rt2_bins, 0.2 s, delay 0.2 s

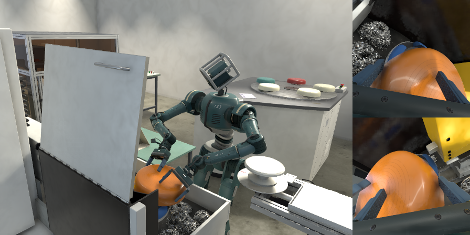R 602 42 999, 77 25 -58, 8 -95 -31, 110. L 637 234 975, 78 -19 -60, 22 -80 55, 110. Base. Camera 1360 1134 1747, -61 -73 -32, -77 63 3

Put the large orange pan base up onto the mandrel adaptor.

0 150 133 124 127 128 128 0 151 133 123 127 129 128 0 128 128 128
